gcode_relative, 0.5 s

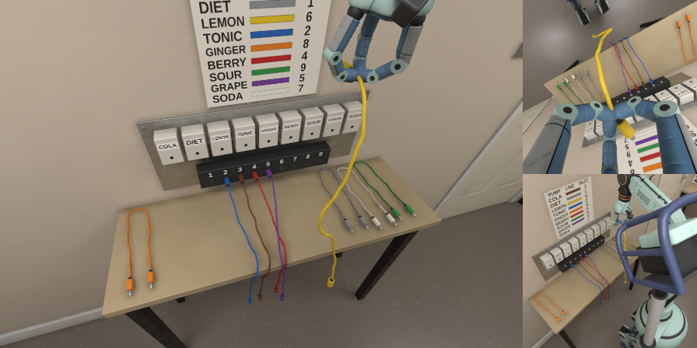R 350 -45 1366, 11 2 -99, 83 55 10, 0, tips 0 1 131, 10 7 131, -9 5 131. Base. Camera 52 187 1515, 69 -20 -69, -28 -96 0

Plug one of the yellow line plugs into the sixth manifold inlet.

G91 G1 X12.0 Y-19.8 Z-131.4 A1.3 B7.2 C-2.4 S14.7
